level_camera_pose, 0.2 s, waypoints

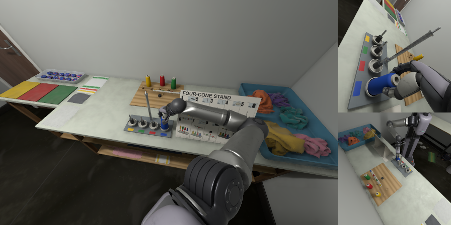R -31 535 420, 0 100 0, -65 0 76, 33, tips 13 15 104, 21 61 105, 6 61 105, -8 34 51. Base. Head -45 49. Camera 657, 0 75 66, 100 0 0
R492634355500600500435500576033t500500500i500500500m500500500r500500500 B500500500 E500500

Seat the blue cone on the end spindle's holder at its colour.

R492634355500600500435500576019t501512498i499494499m500494498r500500498
